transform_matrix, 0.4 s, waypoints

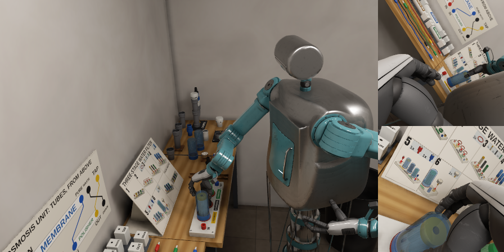R 437 -87 150, 1 1 -100, 76 -65 0, 58, tips 11 10 124, 24 82 125, 7 83 125. L 63 203 218, 24 -97 3, -91 -22 34, 96, tips 15 12 123, 21 -106 124, 4 -106 125. Base. Camera 588 1044 1017, -10 -90 -42, -98 15 -9
right matrix: 0.645 0.764 0.008 0.437 0.764 -0.645 0.011 -0.087 0.014 -0.001 -1.000 0.150; gripper: 0.058; thumb: 0.011 0.010 0.124; index: 0.024 0.082 0.125; middle: 0.007 0.083 0.125
left matrix: 0.326 -0.914 0.244 0.063 0.110 -0.219 -0.969 0.203 0.939 0.343 0.029 0.218; gripper: 0.096; thumb: 0.015 0.012 0.123; index: 0.021 -0.106 0.124; middle: 0.004 -0.106 0.125
base: 0.000 0.000 0.000

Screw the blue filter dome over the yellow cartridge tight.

right matrix: 0.647 0.763 0.007 0.437 0.763 -0.647 0.010 -0.086 0.012 -0.001 -1.000 0.177; gripper: 0.064; thumb: 0.015 0.007 0.124; index: 0.024 0.086 0.125; middle: 0.006 0.087 0.125
left matrix: 0.326 -0.914 0.244 0.063 0.111 -0.219 -0.969 0.203 0.939 0.343 0.030 0.218
